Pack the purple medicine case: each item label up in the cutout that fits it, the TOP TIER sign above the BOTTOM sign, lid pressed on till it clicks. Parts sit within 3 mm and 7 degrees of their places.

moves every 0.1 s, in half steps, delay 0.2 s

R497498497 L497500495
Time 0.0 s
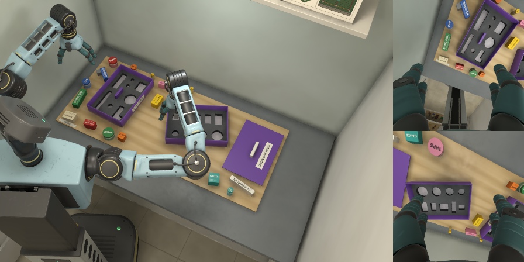C559 R487822467500600500400500502112t519434631i519566631m481566631r481434631e504790396 L386799518500600500600500498112t519566631i519434631m481434631r481566631e344767458

hold
R496498499
R493500499500498500500
R489502501500496500500
R485502502500494500500
R480504504500494500500
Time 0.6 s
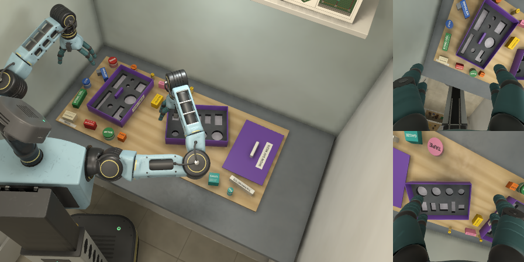C559 R487822467500600500400500502112t519434631i519566631m481566631r481434631e504790396 L386799517500600500600500498112t519566631i519434631m481434631r481566631e344767458

R478504504501492501500e501502511 Le504500498
R475506504501490501500e498502511
R472504504503490500500e499504513 Le504500498
R469506505501488499500e499498513
R469506505501488499500e498496514 Le500502500
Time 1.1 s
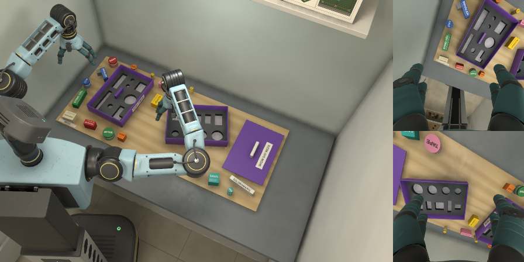C559 R483823469500600500400500497112t519434631i519566631m481566631r481434631e504790398 L386799517500600500600500498112t519566631i519434631m481434631r481566631e344767457

R470506503501488499500e499492513
R472504502501488499500e501490511 Le501502501
R472506499500488497500e500492508
R474506496500488497500e500488506
R477506493500490497500e499486504
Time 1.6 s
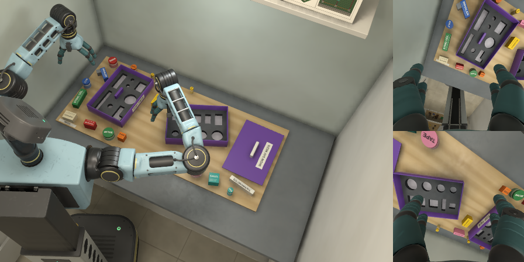C559 R478825470501600501401501489112t519434631i519566631m481566631r481434631e504790400 L386799518500600500600500498112t519566631i519434631m481434631r481566631e344767457

R480506493500492497500e500486497 L496500496e504502496
R482506490499492499500e503488497 Le507504495
R485508490e500490497
R488508487500494500500e500492494
R488510487500494500500e500494492
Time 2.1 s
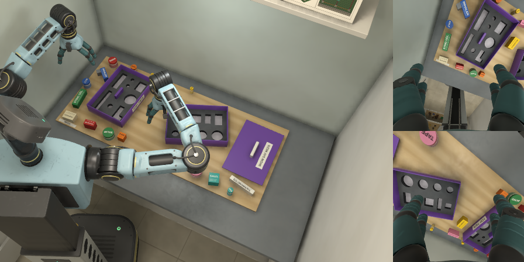C559 R474826469503600500402503483112t519434631i519566631m481566631r481434631e504787401 L386799518500600500600500498112t519566631i519434631m481434631r481566631e343767458

R489510485e499464486
R491510484501496501500e502480483
R492508482e501510487 Le509502492
R491508484500498503500e504522493
R489508488500498503500e503520497
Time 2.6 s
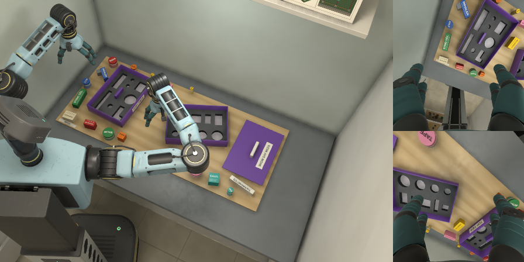C559 R472829467503600500402503479112t519434631i519566631m481566631r481434631e504783399 L386799518500600500600500498112t519566631i519434631m481434631r481566631e344767457

R490508491499498504500e500518500 Le493500505
R491508492e500512500
R490504494e500510500
R493504493
hold
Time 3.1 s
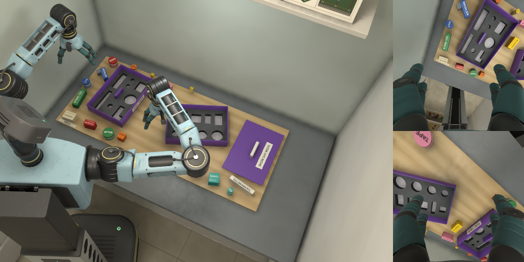C559 R471830465500600500402500479112t519434631i519566631m481566631r481434631e504786397 L386798518500600500600500498112t519566631i519434631m481434631r481566631e345767457

R498500496500498500500
R497500497
hold
R497500497500500500500
hold
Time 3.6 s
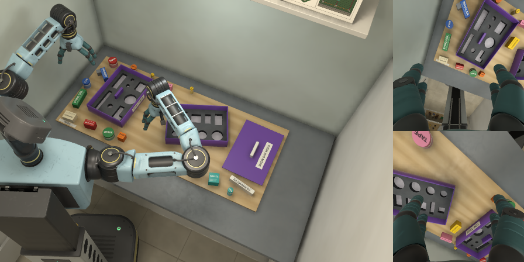C559 R470831465500600500403500478112t519434631i519566631m481566631r481434631e504787397 L386799518500600500600500498112t519566631i519434631m481434631r481566631e345767457

R499498499
L497504495t500492500i500508500m500508500r500492500
L495516493t500488500i500512500m500512500r500488500
L496536496t500488500i500512500m500512500r500488500
L496568496t500489500i500511500m500511500r500489500
L496598496t500489500i500511500m500511500r500489500
L497622495t500489500i500511500m500511500r500489500
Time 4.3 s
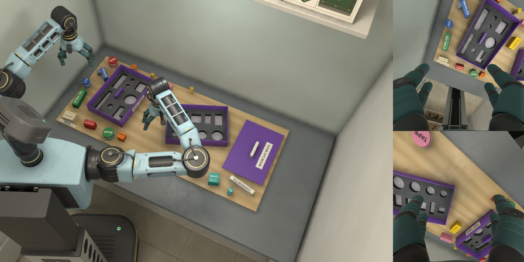C559 R470831465500600500402500478112t519434631i519566631m481566631r481434631e504787397 L386802517499600500600501498092t519554631i519445631m481445631r481555631e342768459

L497636495t500489500i500511500m500511500r500489500
L497642495t500489500i500511500m500511500r500489500
L497644495t500489500i500511500m500511500r500489500
L497644495t500488500i500511500m500511500r500489500
L497642497t500493500i500512500m500512500r500488500
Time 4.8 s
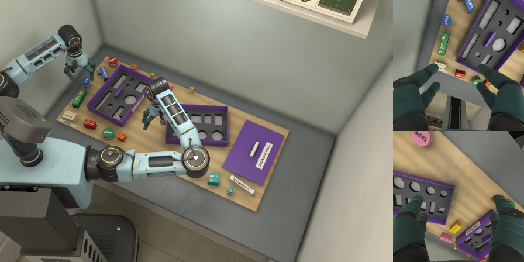C559 R470831465500600500402500478112t519434631i519566631m481566631r481434631e504787397 L386823517499600500600501498064t519539631i519459631m481459631r481541631e331780465

L497638497t500494500i500505500m500505500r500495500
L497628497i500506500m500506500r500494500
L498602496t500494498i500507498m500507498r500493498
L498572496t500499500i500502500m500502500r500498500
L497540497i500501500m500501500r500499500
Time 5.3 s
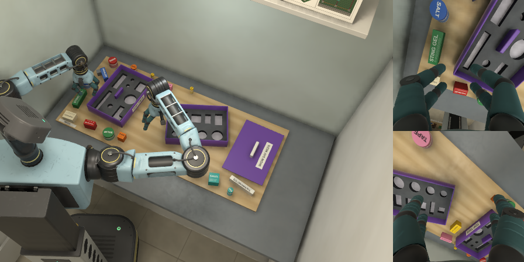C559 R470831465500600500402500478112t519434631i519566631m481566631r481434631e504787397 L386853517499600499600501498038t519526631i519472632m481472632r481528632e329793466

hold
hold
hold
hold
hold
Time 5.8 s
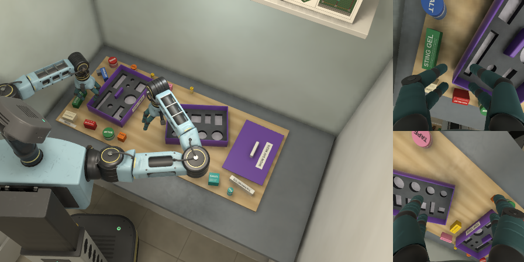C559 R470831465500600500402500478112t519434631i519566631m481566631r481434631e504787397 L386860517500600500600500498036t519526631i519474631m481474631r481526631e330797465

hold
L497496495
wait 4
L497498497 B500499499
B502495492
B504489480
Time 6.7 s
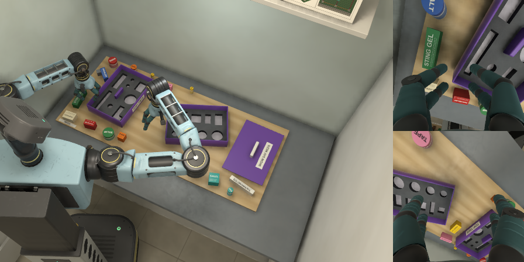C559 R470831465500600500402500478112t519434631i519566631m481566631r481434631e504787397 L386860517500600500600500498036t519526631i519474631m481474631r481526631e329797465

B507481466
B509474454
B510468443
B511463435
B512459428
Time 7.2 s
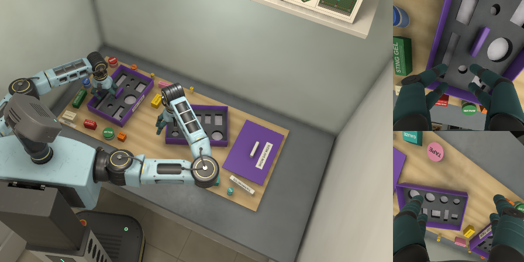C559 R488831457500600500401500489112t519434631i519566631m481566631r481434631e512787388 L409860518500600500599500487036t519526631i519474631m481474631r481526631e345797471

B513457424
B513456422
B513456422
B513457424
B512459429
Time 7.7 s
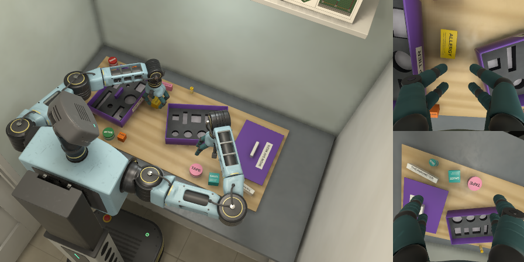C559 R528831428500600500401500516112t519434631i519566631m481566631r481434631e531787356 L469860508499600500592500460036t519526631i519474631m481474631r481526631e392797481

B511464436
B510469445
B508475456
B506482468
B504490480
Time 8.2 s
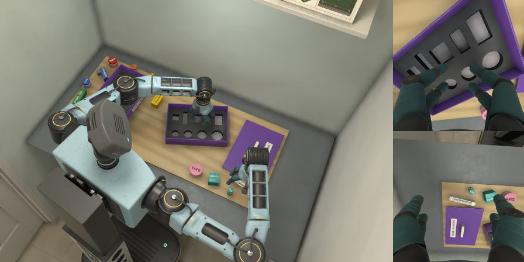C559 R555831395500600500408500539112t519434631i519566631m481566631r481434631e542787323 L516860487499600500580501440036t519526631i519474631m481474631r481526631e437797478

hold
hold
hold
hold
hold
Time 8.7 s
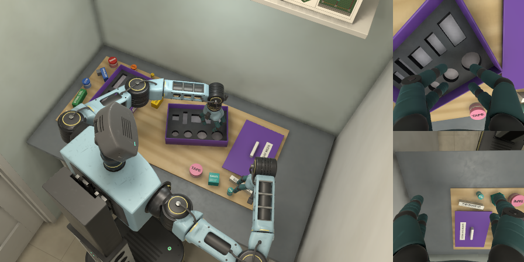C559 R559831388500600500410500543112t519434631i519566631m481566631r481434631e543787314 L524860482500600500577500436036t519526631i519474631m481474631r481526631e448797476

R500500497
hold
hold
hold
hold
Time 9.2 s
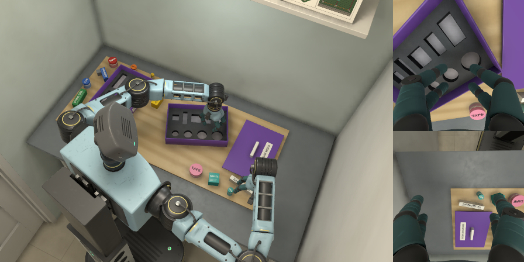C559 R559831388500600500410500543112t519434631i519566631m481566631r481434631e543787314 L525860481500600500577500436036t519526631i519474631m481474631r481526631e448797476

hold
L487488502
L472478507501498501500
L439468518503496503500
L407466527503494505500
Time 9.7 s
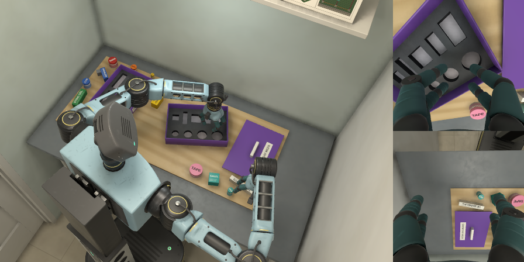C559 R559831388500600500410500543112t519434631i519566631m481566631r481434631e543787314 L524859481500600500577500436036t519526631i519474631m481474631r481526631e448797476

L379470537503492505500
L364474542505490507500
L357480544505490507500
L354484544503490508500
L352488543503490508500
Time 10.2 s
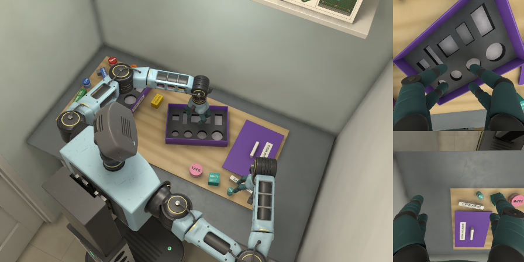C559 R559831388500600500410500543112t519434631i519566631m481566631r481434631e543787314 L506854488497600503580504440036t519526631i519474631m481474631r481526631e433794489

L351490544503490511500
L351492544503490511500
L352494545505490510500
L352496545505490510500
L352498545505490510500
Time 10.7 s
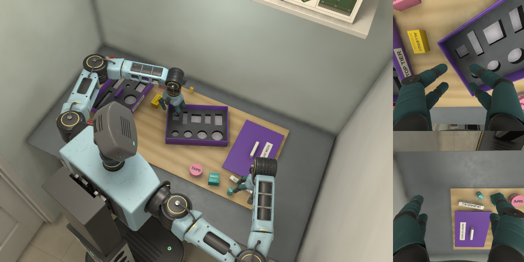C559 R559831388500600500410500543112t519434631i519566631m481566631r481434631e543787314 L478851496492600506583510445036t519526631i519474631m481474631r481526631e408792498

L352500545505490510500
L351502544503490511500
L351504544502490510500
L351504544502490510500
L352506545505490510500
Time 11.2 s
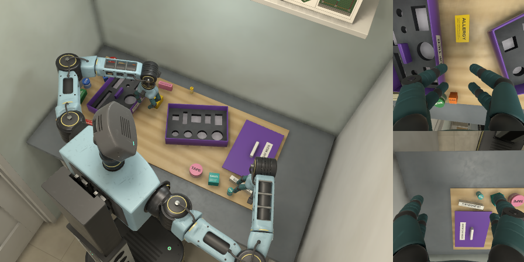C559 R559831388500600500410500543112t519434631i519566631m481566631r481434631e543787314 L450851505487599508586516451036t519526631i519474631m481474631r481526631e383791498

L352506545505490510500
L352508545505490510500
L354510544505490510500
L354514544503490511500
L354516544503490511500
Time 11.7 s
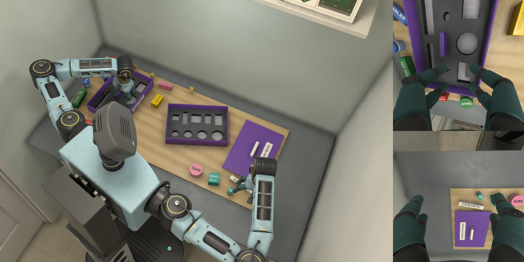C559 R559831388500600500410500543112t519434631i519566631m481566631r481434631e543787314 L424852514482598510588521457036t519526631i519474631m481474631r481526631e361791489

L355518545505488510500
L357522544503490508500
L358526542503490508500
Re503500500 L361534542503490508500e462500453
L373544537503492508500
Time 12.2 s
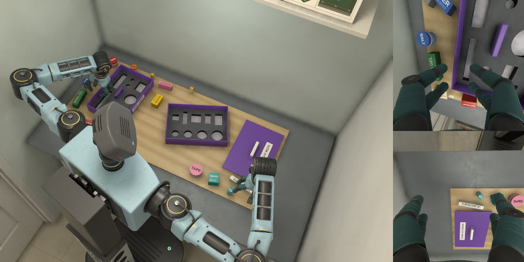C559 R559831388500600500410500543112t519434631i519566631m481566631r481434631e543787314 L396856523475596510589527464036t519526631i519474631m481474631r481526631e346789477

L394552532503492508500
L429554520
L459550509
L483534504
hold
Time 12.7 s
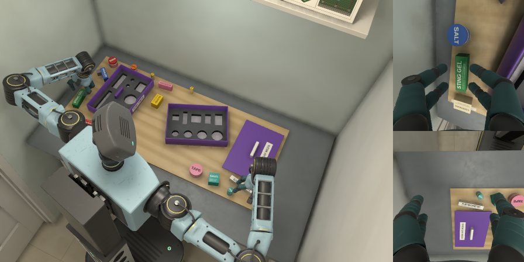C559 R559831388500600500410500543112t519434631i519566631m481566631r481434631e543787314 L372865530470595510590532469036t519526631i519474631m481474631r481526631e341789470

hold
L499502499
hold
hold
hold
hold
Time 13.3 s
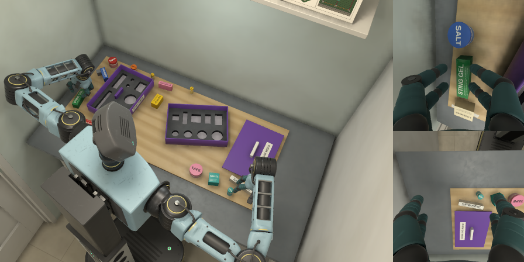C559 R559831388500600500410500543112t519434631i519566631m481566631r481434631e543787314 L371869531469595510590532470036t519526631i519474631m481474631r481526631e341789471

L501498499
L503500497
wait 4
L500508500
L500518500
L500528500
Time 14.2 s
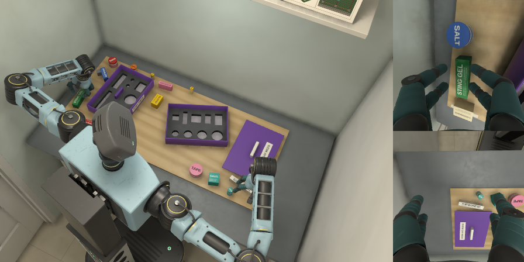C559 R559831388500600500410500543112t519434631i519566631m481566631r481434631e543787314 L372869530469595510590532470036t519526631i519474631m481474631r481526631e342789471

L501530499
L500528497
L499520499
L499512499
hold
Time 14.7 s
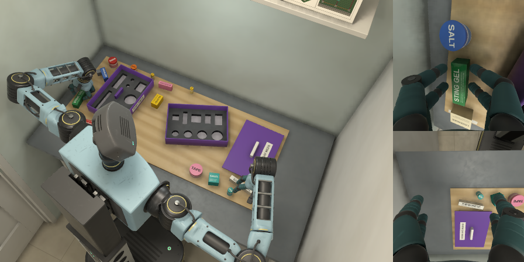C559 R559831388500600500410500543112t519434631i519566631m481566631r481434631e543787314 L372874531469595510590532470036t519526631i519474631m481474631r481526631e343790473

hold
Lt500494500i500505500m500505500r500495500
hold
Li500505500m500505500r500495500
Lt500497499i500505499m500505499r500495499
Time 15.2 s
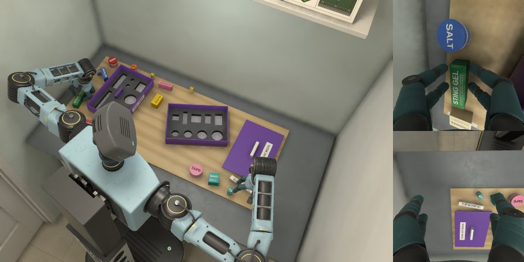C559 R559831388500600500410500543112t519434631i519566631m481566631r481434631e543787314 L372875531469595510590532470031t519523631i519476631m481476631r481524631e343790473

Lt500494498i500510497m500509497r500491497
Lt500491496i500514495m500514495r500487495
L500498500m500513496
L501486499t500492497r500488496
L503470500
L514444505t500493498
L529422515500502500500
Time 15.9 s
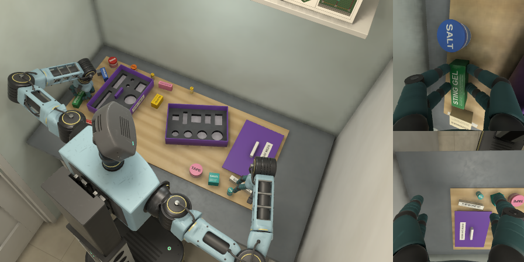C559 R559831388500600500410500543112t519434631i519566631m481566631r481434631e543787314 L372875531469595510590532470024t519519630i519479631m481480631r481520630e343790473

L557416529501506499500
L580420542500510497500
L599434554500512497500
L610446557499512499500
L617460561499514499500
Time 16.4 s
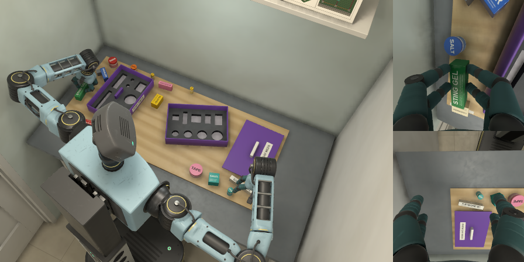C559 R559831388500600500410500543112t519434631i519566631m481566631r481434631e543787314 L379862535470595511589532468024t519520630i519479631m481480631r481520630e345790475

L618470562500514497500e592502574
L621482562498514496500e602498569
L618492562500514497500e607500560
L605504556500512497500
L586518545500510497500
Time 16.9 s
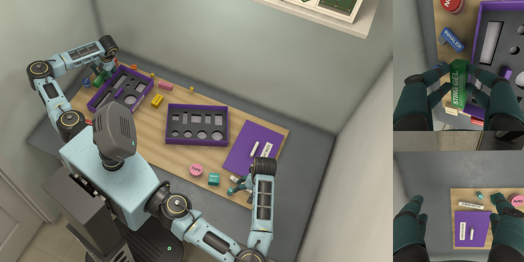C559 R559831388500600500410500543112t519434631i519566631m481566631r481434631e543787314 L401855547473595512586530460024t519520630i519479631m481480631r481520630e360791489

L555528528
L529532515503504497500
L512524505
L501514501
L499506499
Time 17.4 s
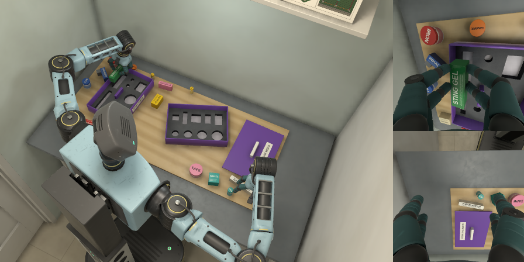C559 R559831388500600500410500543112t519434631i519566631m481566631r481434631e543787314 L417858555475596513584528454024t519520630i519479631m481480631r481520630e376792496

hold
hold
hold
L499498499502502504500
L501500499502504507500
L501512499503504508500
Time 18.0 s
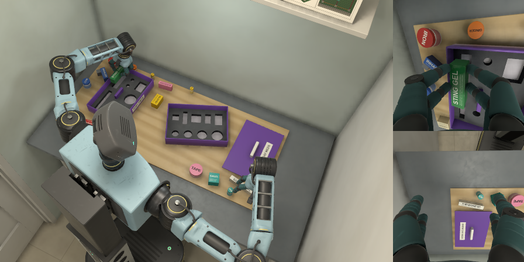C559 R559831388500600500410500543112t519434631i519566631m481566631r481434631e543787314 L418860556476596514584528454024t519520630i519479631m481480631r481520630e376793496

L501524499502502507500
L499538499
L499544499
L500542497501502501500
L500536497
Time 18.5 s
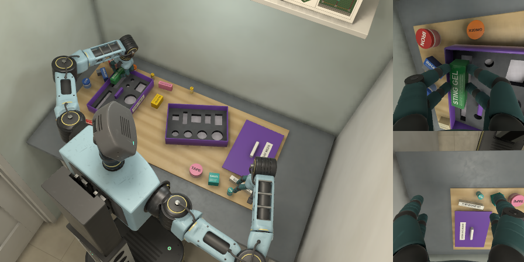C559 R559831388500600500410500543112t519434631i519566631m481566631r481434631e543787314 L418863556472595515582532453024t519520630i519479631m481480631r481520630e378794496

L499528499
L497520497500500500500
L499512499
hold
hold
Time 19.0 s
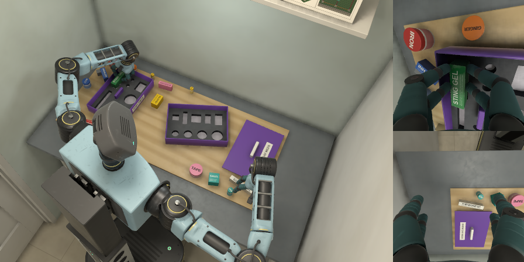C559 R559831388500600500410500543112t519434631i519566631m481566631r481434631e543787314 L418870556471594516582533453024t519520630i519479631m481480631r481520630e380796497

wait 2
Lt500497499i500507498m500506498r500494498
Lt499500500i500500501m500501500r500501500
Lt500502500i500498500m500498500r500502500
Lt500504500i500496500m500496500r500504500
Lm500496500
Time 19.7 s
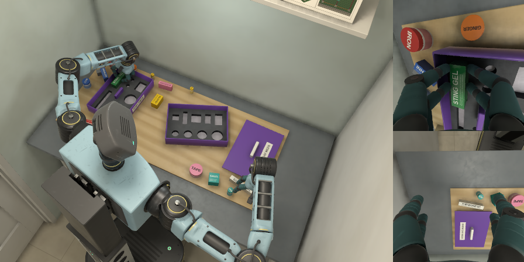C559 R559831388500600500410500543112t519434631i519566631m481566631r481434631e543787314 L418871556471594516582533453026t518521630i519478631m481479631r481521631e380797497

Li500497500
Lt500502500m500497500r500502500
hold
L499492499m500497500
L497480497
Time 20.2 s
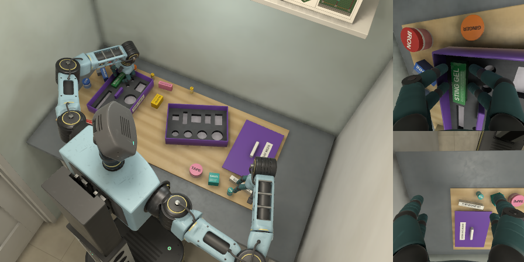C559 R559831388500600500410500543112t519434631i519566631m481566631r481434631e543787314 L418871556471594516582533453034t518525630i519475631m481475631r481525631e380797497

L493464499500494497500
L487452499497486495500
L472448504494468486500m500500501
L454452507492448476500i500499500m500501500
L438464509490432467500i500502499r500499500
